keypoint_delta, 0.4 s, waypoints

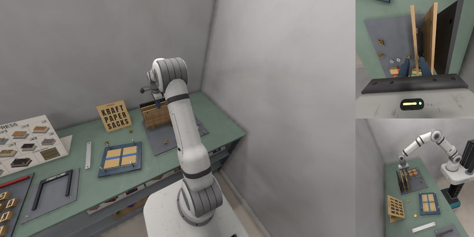R -145 558 680, 0 100 -1, -43 1 90, 28. Base. Camera 1644, 0 71 70, 100 0 0

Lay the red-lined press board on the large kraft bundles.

R496539503502500502502499502 B500500500
